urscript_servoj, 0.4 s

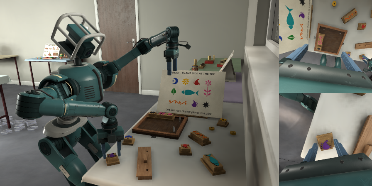R joints 114 62 -125 127 -89 73 113, 352 -254 37, -1 -1 -100, 78 62 -1, 54. L joints 127 32 -104 72 -63 106 -140, 503 211 324, 0 0 -100, 0 -100 0, 110. Torso joints 257. Base. Camera 831 -1023 580, -38 88 -29, 92 39 -4
servoj([1.9828, 1.0830, -2.1838, 2.2198, -1.5591, 1.2748, 1.9714]) # right
rq_move(130) # right
servoj([2.2110, 0.5659, -1.8077, 1.2532, -1.0956, 1.8484, -2.4509]) # left
rq_move(0) # left
set_torso([0.257])
set_base([0.000, 0.000, 0.0000])

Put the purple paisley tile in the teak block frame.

servoj([1.9060, 1.0943, -2.1327, 2.2150, -1.6006, 1.2819, 1.9787]) # right
servoj([2.2095, 0.5676, -1.8082, 1.2569, -1.0963, 1.8458, -2.4494]) # left
set_torso([0.259])
